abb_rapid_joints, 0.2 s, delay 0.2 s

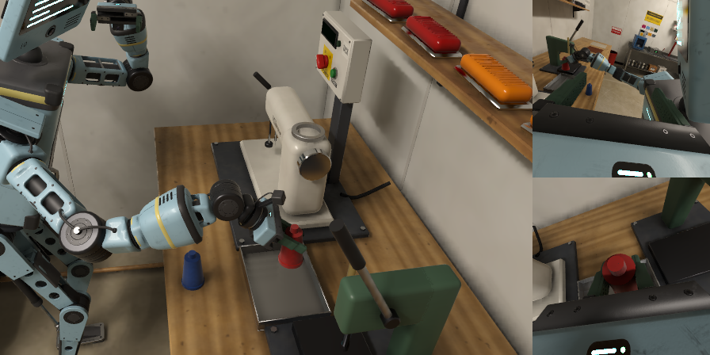R joints 77 55 -34 69 -127 56 9, 690 -565 177, 81 -12 -58, -14 -99 1, 36. L joints 84 22 -8 129 -74 74 13, 299 67 469, -4 -100 -7, -100 4 4, 110. Torso joints 471. Camera 383 -1362 953, 21 79 -58, 97 -22 6
T_ROB_R: MoveAbsJ [77.3,54.9,-34.1,68.7,-126.8,55.9,9.3], vmax, fine, tool0;
T_ROB_R: g_MoveTo 35.5;
T_ROB_L: MoveAbsJ [84.0,21.6,-8.0,129.0,-74.4,74.2,12.8], vmax, fine, tool0;
T_ROB_L: g_MoveTo 110.0;
Set_torso [470.8];

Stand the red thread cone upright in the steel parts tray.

T_ROB_R: MoveAbsJ [67.8,54.6,-34.1,66.3,-126.7,45.2,8.7], vmax, fine, tool0;
T_ROB_R: g_MoveTo 25.9;
